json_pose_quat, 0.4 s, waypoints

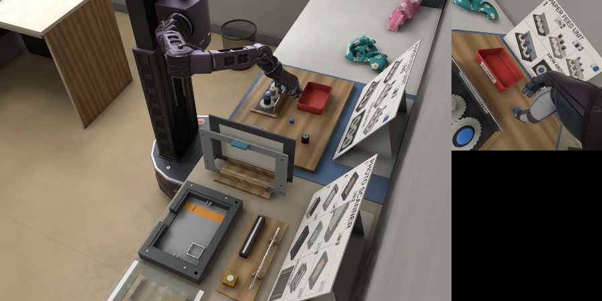R 551 -198 120, 0 0 -100, 96 28 -1, 35, tips 13 15 105, 20 63 105, 5 64 105, -8 35 52, -19 33 47. Base. Camera 901 -1339 1130, -32 59 -74, 91 42 -6
{"arm": {"position": [0.551, -0.198, 0.120], "rotation": [0.001, -0.600, -0.800, 0.003], "gripper": 0.035, "thumb": [0.013, 0.015, 0.105], "index": [0.020, 0.063, 0.105], "middle": [0.005, 0.064, 0.105], "ring": [-0.008, 0.035, 0.052], "little": [-0.019, 0.033, 0.047]}, "base": [0.000, 0.000, 0.000]}

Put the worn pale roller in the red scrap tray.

{"arm": {"position": [0.477, -0.133, 0.120], "rotation": [0.002, -0.600, -0.800, 0.005], "thumb": [0.013, 0.016, 0.105], "middle": [0.005, 0.063, 0.105], "ring": [-0.008, 0.034, 0.056], "little": [-0.018, 0.032, 0.050]}}
